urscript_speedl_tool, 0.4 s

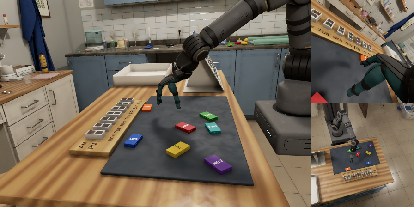R 28 267 730, -1 100 0, -71 0 71, 74, tips 13 -5 105, 20 80 107, 5 84 105. Base. Camera 332, -2 34 94, 100 6 0

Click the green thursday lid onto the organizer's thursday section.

speedl(in_tool([-0.174, -0.150, 0.031, 0.00, 0.01, 0.48]), a=5)
rq_move(21)
set_thumb([0.000, 0.000, 0.000])
set_index([0.000, 0.000, 0.000])
set_middle([0.000, 0.000, 0.000])
set_base([0.000, 0.000, 0.000])
